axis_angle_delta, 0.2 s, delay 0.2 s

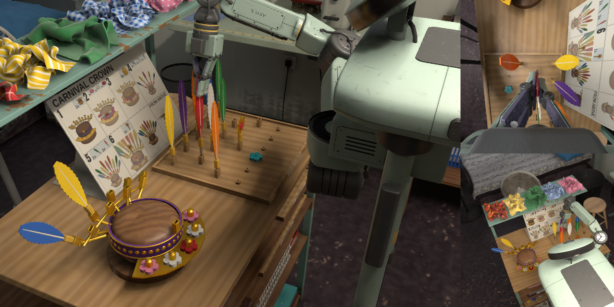R 651 -203 245, 0 26 -97, 100 0 0, 1. Base. Camera 54 896 874, 35 -76 -56, -91 -42 1

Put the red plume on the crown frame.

position: 0.4 4.5 4.8; rotation: 0.28 0.96 0.01 0.1; gripper: 0.0
